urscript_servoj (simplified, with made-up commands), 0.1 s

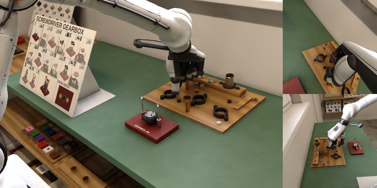R joints 12 21 100 29 43 -78, 688 -32 56, -2 1 -100, 89 45 -1, 8, tips 25 44 154, 25 86 156, 9 62 104, -14 57 93, -30 55 84. Torso joints 391. Base. Camera -20 -633 566, 58 65 -49, 71 -70 -8
servoj([0.2154, 0.3659, 1.7477, 0.5089, 0.7444, -1.3610])
rq_move(240)
set_thumb([0.025, 0.044, 0.154])
set_index([0.025, 0.086, 0.156])
set_middle([0.009, 0.062, 0.104])
set_ring([-0.014, 0.057, 0.093])
set_little([-0.030, 0.055, 0.084])
set_torso([0.391])
set_base([0.000, 0.000, 0.0000])

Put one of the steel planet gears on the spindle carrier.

servoj([0.2155, 0.3729, 1.7613, 0.5583, 0.7097, -1.3951])
rq_move(243)
set_thumb([0.025, 0.046, 0.154])
set_index([0.025, 0.087, 0.157])
set_middle([0.009, 0.061, 0.106])
set_ring([-0.014, 0.057, 0.094])
set_little([-0.030, 0.056, 0.085])
set_base([0.000, 0.000, 0.0001])
